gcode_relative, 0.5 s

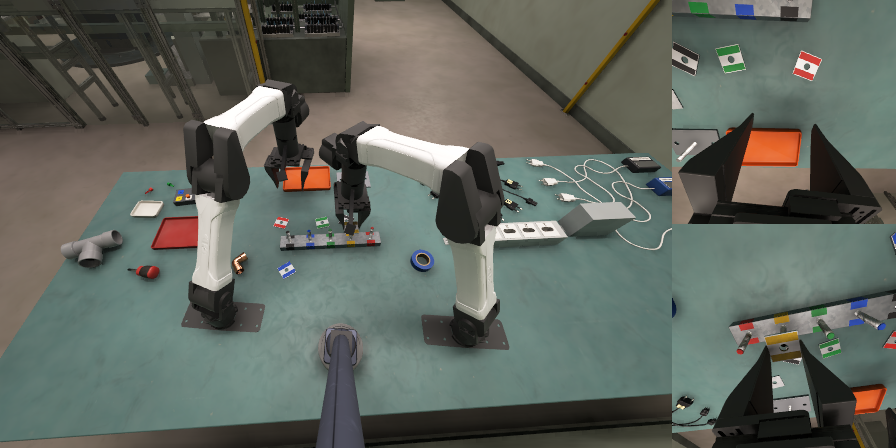R 299 -13 887, 2 1 -100, -12 99 0, 39. L 419 178 909, -4 1 -100, 5 100 1, 75. Camera -88 5 1435, 58 4 -81, 6 -100 0

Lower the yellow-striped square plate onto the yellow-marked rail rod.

T1 G91 G1 X0.0 Y-0.7 Z-13.2 A-1.6 B1.3 C-0.1 S29.1
